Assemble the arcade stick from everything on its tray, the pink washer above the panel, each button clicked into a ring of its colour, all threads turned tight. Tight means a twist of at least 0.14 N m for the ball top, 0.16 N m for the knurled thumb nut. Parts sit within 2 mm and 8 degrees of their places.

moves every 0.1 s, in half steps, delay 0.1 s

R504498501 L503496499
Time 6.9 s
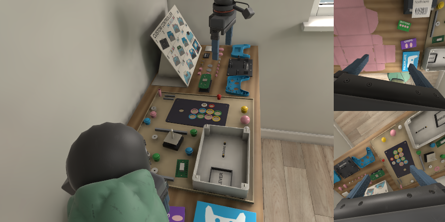C540 R543594436500600500447500415110e666557460 L484601287500600500553500585110e527563169

B502500500
B507502500
B514503500
B519504500
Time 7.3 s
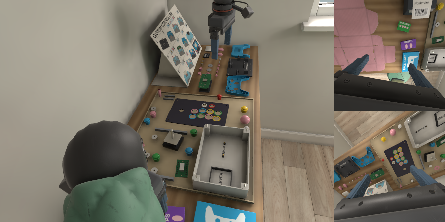C540 R541593437500600500447500415110e665557460 L482601287500600500553500585110e526563169

B523505500
B525506500
B525506500
B522505500
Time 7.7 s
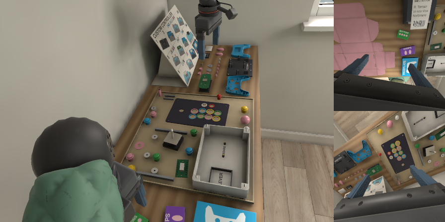C540 R530594440500600500447500415110e655557463 L471602291501600500552500585110e516563173

B518504500
B512503500
hold
L504496501
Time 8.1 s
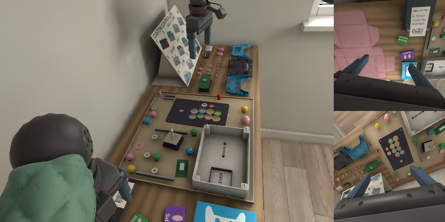C540 R524594443500600500447500415110e648557466 L465601293500600500553500585110e509563175

hold
hold
hold
R498492496500502500500
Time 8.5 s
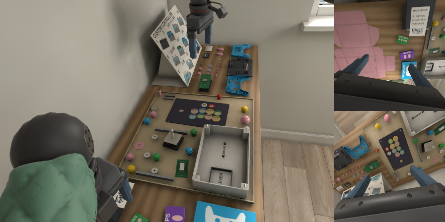C540 R525593442500600500447500415110e648557466 L465601293500600500553500585110e509563175

R498486484500506500460
R495494465500514500460 L506494499
R489510449500522500460
R481526432500528500500
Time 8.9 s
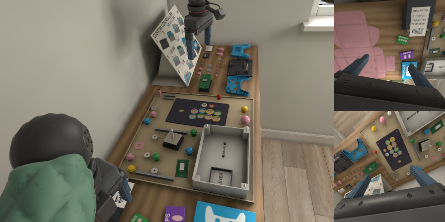C540 R523593437500600500441500420101e646556465 L465601293500600500552500585110e509563175

R478536422499530502460
R475544415499534502460e443512478
R475544413500536500460
R476542411500536500460
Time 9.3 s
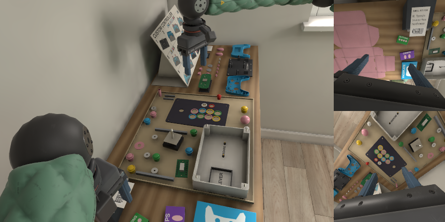C540 R517602420500600500423500436056e638558462 L465601293501600500553500585110e509563175

R476544411499536502500
R475544413499536502500
R475544413500536500500e434516465
R474546410500536500500e432516461
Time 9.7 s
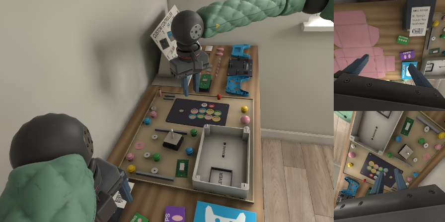C540 R511612400500600500408500460028e626561457 L465601293500600500553500585110e509563175

R474544410499536502500e435518461
R475544413499536502500
R476544414500536500500
R476544411500536500500
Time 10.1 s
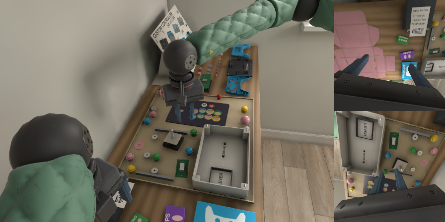C540 R504623380500600500401500487028e613562449 L465601293500600500552500585110e509562175

R477544417499536502500
R482556434499528502500
R489568456499518502500
R497564479 L503496502
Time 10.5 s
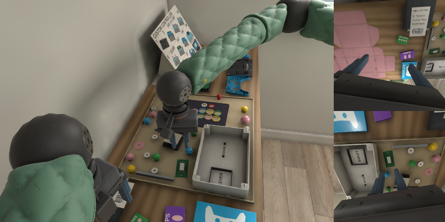C540 R499635363500600500401500511028e601568440 L465601293500600500553500585110e508562175

R502552494500502500500
R504534501
R503520499
R502508501
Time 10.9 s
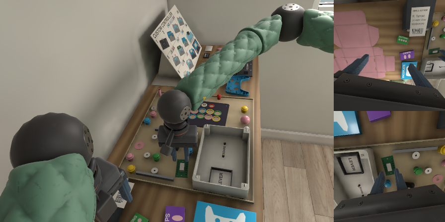C540 R499646362501600500401501513028e599574438 L465601293500600500553500585110e508562175

R502504501
hold
hold
hold
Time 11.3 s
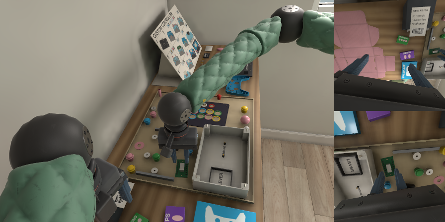C540 R499647362501600500401501513028e598575438 L465601293500600500553500585110e508562175

hold
hold
R506494502
R506492502
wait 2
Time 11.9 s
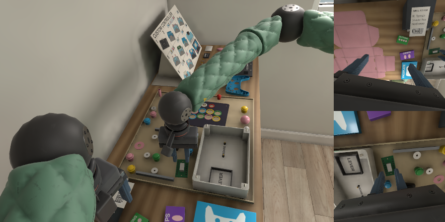C540 R499647362500600500401500513028e599575439 L465601293500600500553500585110e508562175

hold
R503508499
R501518498
R501522498e490516490
R503522499
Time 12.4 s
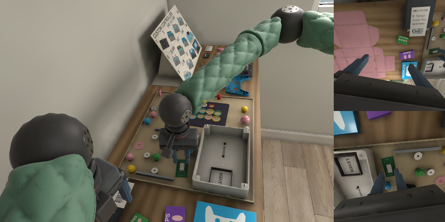C540 R499649362501600500401501513028e598576438 L465601293500600500553500585110e508562175

R503520499
R503518499
R503514499
R503508499
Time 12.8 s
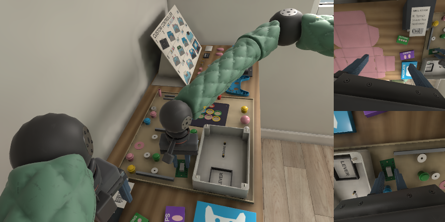C540 R499654362501600500401501513028e598578438 L465601293500600500553500585110e508562175

hold
hold
R502498501499502502472
hold
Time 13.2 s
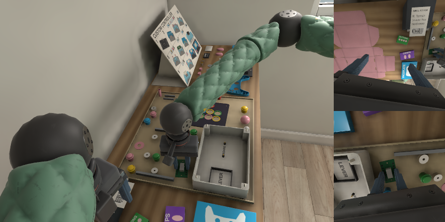C540 R499655361501600500401501513028e598579438 L465601293500600500553500585110e508562175

hold
hold
hold
hold
R503486499
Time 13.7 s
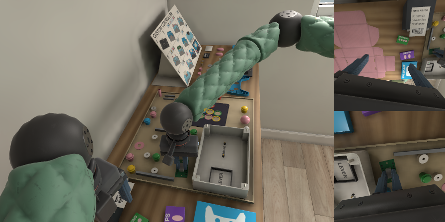C540 R499656361500600500401500514013e598579438 L465601293500600500553500585110e508562175

R504472501
R508454503
R515442506
R529440510500502500500
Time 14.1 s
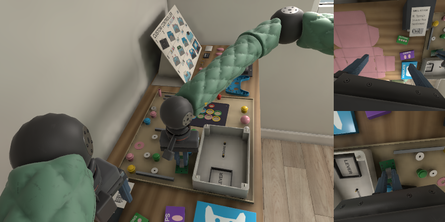C540 R500649362500600500401500514013e599577439 L465601293500600500553500585110e508562175

R544446518500504500500
R561468524500506500500
R569488530500508500500
R572496530500508500500e546500536
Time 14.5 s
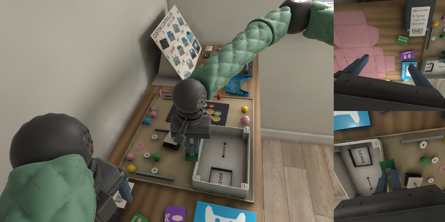C540 R510640366499600500402499517013e606571445 L465601293500600500553500585110e508562175

R572498530501508498500e547500534
R572498530499508497500e548500533
R570498528498508499500
R564496527500508500500
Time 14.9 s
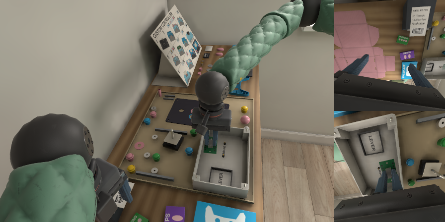C540 R526640372500600500403500523013e619570454 L465601293500600500553500585110e509563175

R556502524500506500500
R538506516
R522510507501502498500
R511508502
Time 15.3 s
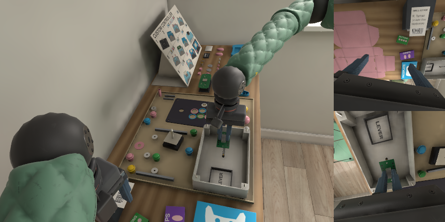C540 R536642377500600500404500527013e629570460 L465601293500600500553500585110e509562175

R504504501
hold
hold
R503498502
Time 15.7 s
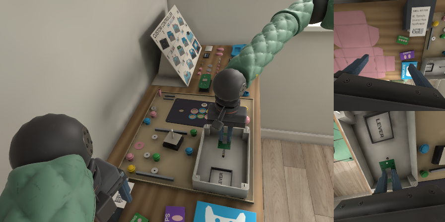C540 R536643377500600500404500527013e630571460 L465601293500600500553500585110e508562175

hold
hold
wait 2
R503506499499500502500
R501516498
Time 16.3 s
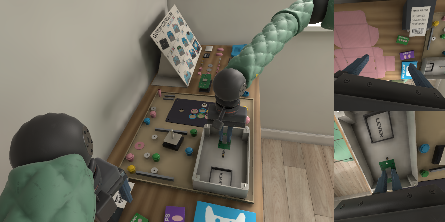C540 R536643377500600500404500527013e630571460 L465601293500600500553500585110e508562175

R503522499
R502520501
R502518501
R503518499
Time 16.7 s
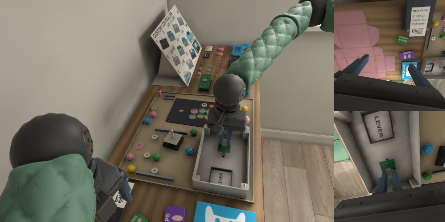C540 R536648377500600500404500527013e630574460 L465601293500600500553500585110e508562175

R503514499
R503508499
R503506499
R503506499
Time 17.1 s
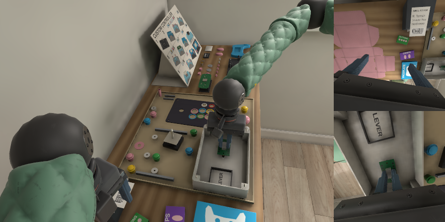C540 R536651377500600500404500527013e629576460 L465601293500600500553500585110e508562175

R502506501
R502506501
R503504499
R503500499
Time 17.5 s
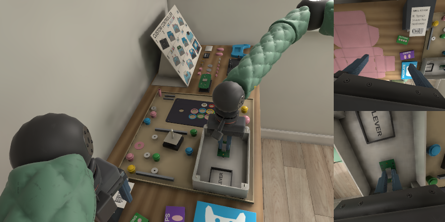C540 R536653377500600500404500527013e629577460 L465601293500600500553500585110e508562175

hold
hold
R502500501500500500511
hold
hold
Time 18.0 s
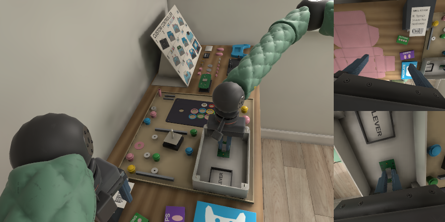C540 R536654377500600500404500527022e629577460 L465601293500600500553500585110e508562175

hold
R503490499
R503480499e492488494
R495468504500502500540e488482492
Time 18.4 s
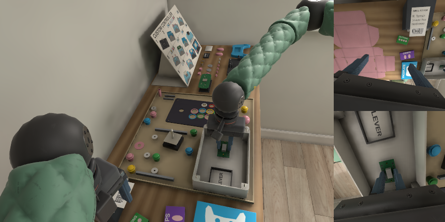C540 R536653377500600500404500527024e629577460 L465601293500600500553500585110e508562175

R481454506500502500540e487488494
R463448511500504500526e476484486
R447456517500506500500
R433464520500508500500
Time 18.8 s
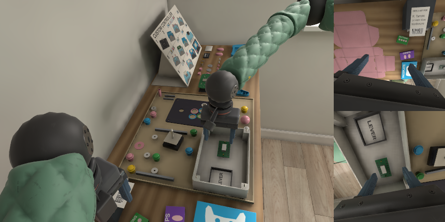C540 R530644379500600500404500530070e627572459 L465601293500600500553500585110e508562175

R428466521500508500500
R428470521500508500500
R428470524499510502500
R428472524501508503500
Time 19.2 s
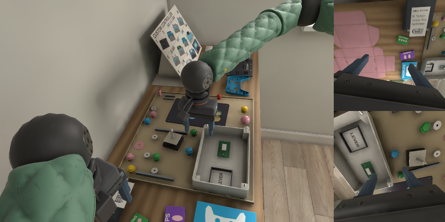C540 R513637383501600499407501536070e619570454 L465601293500600500553500585110e508563175

R429476522502508501500e452494465
R430480520502508501500
R440490517502506501500
R461500512499504502500
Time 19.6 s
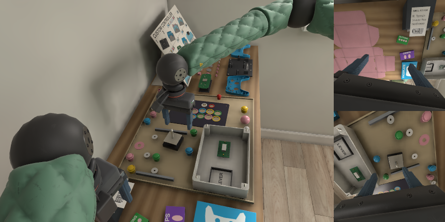C540 R497633388500600500409500541070e610567448 L465601293500600500553500585110e509563175

R480506508499504502500
R494508505
R499504502
hold
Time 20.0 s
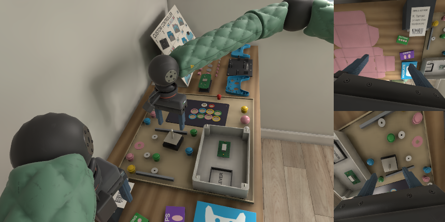C540 R493635390500600499410500543070e607569445 L465601293500600500553500585110e509563175

hold
R503498499
hold
hold
R504510501
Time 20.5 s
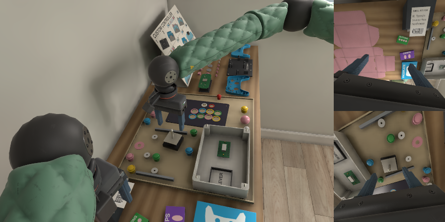C540 R492635389500600500410500543070e607569445 L465601293500600500552500585110e509563175

R504526501
R502538501
R502542501
R503544499
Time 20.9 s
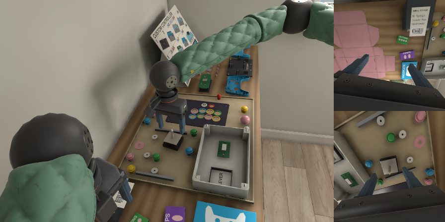C540 R492640390500600500410500543070e607572445 L465601293500600500553500585110e509563175

R503542499
R504534501
R503524502
R502514501
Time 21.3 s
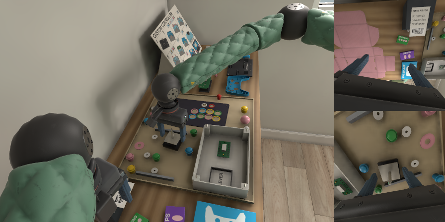C540 R493650389500600500410500543070e606577445 L465601293500600500553500585110e509563175

R503506499
R503502499
R502500501500502500460
R502498501500502500460
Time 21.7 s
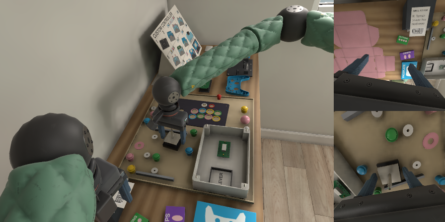C540 R493653390500600500410500543070e606578445 L465601293500600500553500585110e509563175

R503496499500500500460
R503496499500500500460
R504498501500500500460
R503498502500500500490
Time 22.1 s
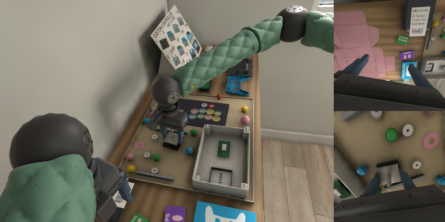C540 R493653389500600500410500544051e606578445 L465601293500600500553500585110e509563175

R503498502500500500490
R502498501502500501490
hold
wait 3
R506488499
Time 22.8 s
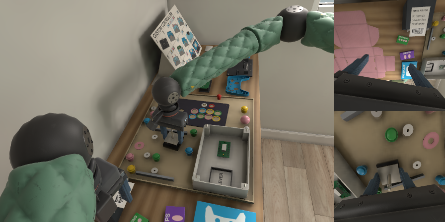C540 R493653389500600500410500544051e606578445 L465601293500600500553500585110e508563175

R509476494
R518462481500496500500
R530454467e499478497
R544452453500494500500
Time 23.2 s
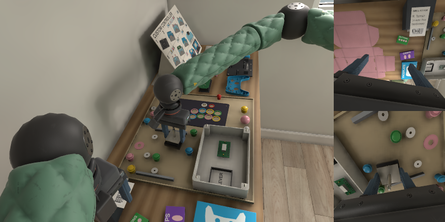C540 R495648387500600500409500542051e606576445 L465601293500600500553500585110e509563175

R555452441500492500500
R560460437498492499500
R562472433498492499500
R563480432500492500500
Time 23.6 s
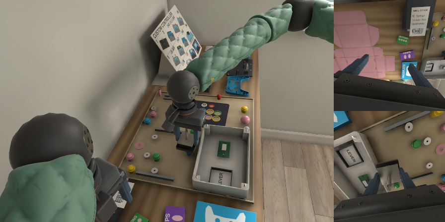C540 R507639374500600500407500537051e609570447 L465601293500600500553500585110e509563175

R564482430500492500500
R564486430498492499500
R563490429498492499500e487498491
R555498441500492500500e485498490
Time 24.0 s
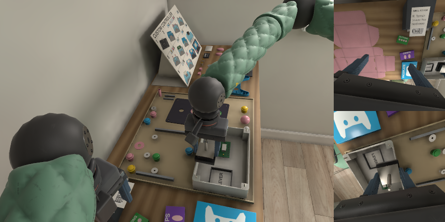C540 R520637358500600500405500532051e610568447 L465601293500600500553500585110e508563175

R543504454500494500500
R528512473
R515510486498498499500
R507506493
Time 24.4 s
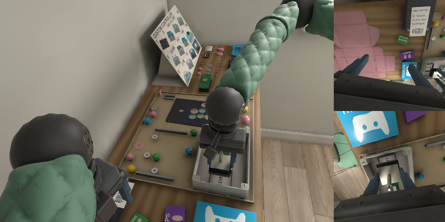C540 R528638349500600500404500528051e608567446 L465601293500600500553500585110e508562175

R504502498
R504500501
hold
hold
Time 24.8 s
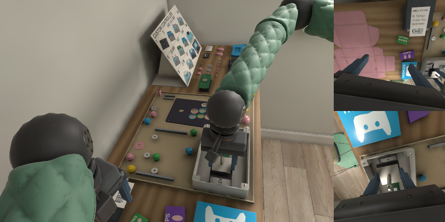C540 R528640349500600500404500527051e608568446 L465601293500600500553500585110e508562175

hold
R502508501
R502518501
R503522499
R503522499
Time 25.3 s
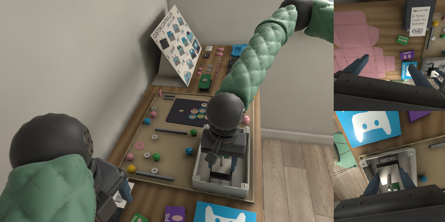C540 R528642349500600500404500527051e608570446 L465601293500600500553500585110e508562175

R503522499
R503520499
R502512501
R502508501
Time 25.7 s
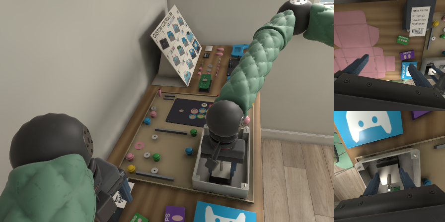C540 R528648349500600500404500527051e607573446 L465601293500600500553500585110e508562175

R503506499
R503506499
R503504499
R504504501
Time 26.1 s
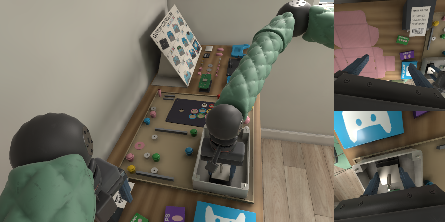C540 R528650349500600500404500527051e607575446 L465601293500600500553500585110e508562175

R503504502
R502504501
R503502499
R503500499
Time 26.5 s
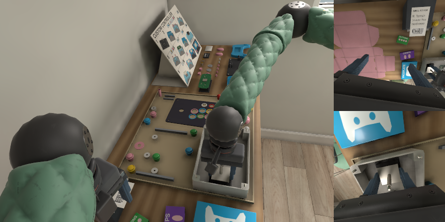C540 R528652349500600500404500527051e607576446 L465601293500600500553500585110e508562175

hold
hold
R502500501502500501510
hold
hold
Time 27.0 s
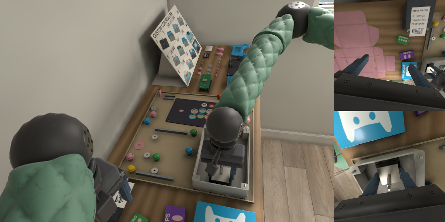C540 R528652349500600500404500527062e607576446 L465601293500600500553500585110e508562175

hold
R503490499
R503480499
R503464502e500486500
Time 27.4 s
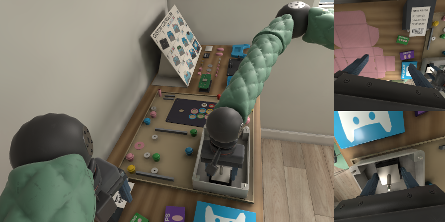C540 R528651349500600500404500527061e606575445 L465601293500600500553500585110e508562175

R504448505500504500500e501474498
R509450526498524499483
R516462562499556502500
R520474588499576502500
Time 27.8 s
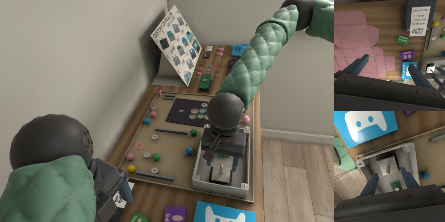C540 R529642353500600500409500541055e609570447 L465601293500600500553500585110e508563176

R517482596500582500500
R512486596500584500500e556496535
R507486597500584500500e554494532
R501486598500584500500e548496525
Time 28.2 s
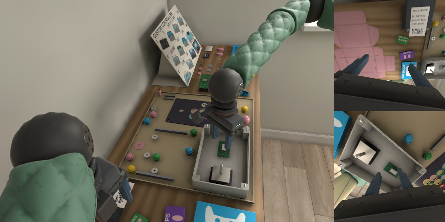C540 R532639374499600500450500587044e624568457 L465601293500600500553500585110e508562175

R494488598501582498500e540500520
R488486596500578500500e533498515
R481486596500576500500
R477492594500572500500
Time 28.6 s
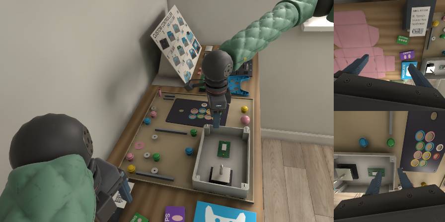C540 R530636395500600500509500600044e635566462 L465601293500600500553500585110e509563175

R474502591500570500500
R472516587500566500500
R470528586502564501500
R474532574502556501500
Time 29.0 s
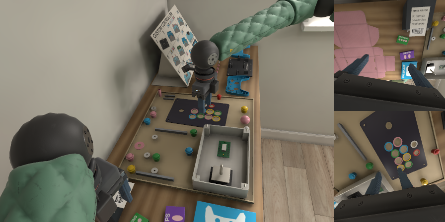C540 R524639415500600499558501581044e640567465 L465601293500600500553500585110e509563175

R478528557502544501500e480518494
R485524540502530501500e478514493
R493518524500518500500e485512494
R498512513500508500500
